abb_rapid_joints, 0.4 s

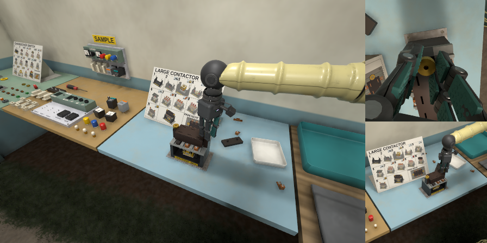R joints 110 24 82 110 -73 -84 -153, 620 73 162, 1 0 -100, -83 55 -1, 21. Torso joints 566. Base. Camera 133 25 579, 76 23 -60, 29 -96 0
MoveAbsJ [110.3,23.9,82.1,109.8,-72.7,-84.3,-152.7], vmax, fine, tool0;
g_MoveTo 20.8;
Set_torso [566.3];
Set_base [0.0,0.0,0.0];

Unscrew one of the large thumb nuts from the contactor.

MoveAbsJ [111.2,23.7,80.9,109.5,-71.7,-83.7,-145.2], vmax, fine, tool0;
g_MoveTo 34.0;
Set_base [0.3,0.0,0.0];
